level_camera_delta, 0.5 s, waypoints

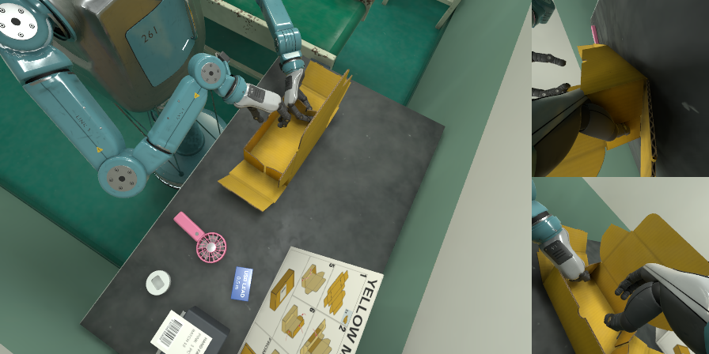R 37 644 385, 21 98 -4, 96 -21 -18, 39, tips 15 19 124, 21 72 125, 4 74 125. L 166 743 463, 72 55 -43, 51 1 86, 0, tips 14 -42 124, 21 -53 125, 9 -54 126. Base. Camera 1581, 4 94 33, 100 -4 0

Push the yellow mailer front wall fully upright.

R472494393493444481497t500502500i500500500m500499500 L501510502494501488500t505466482i499520490m496514493
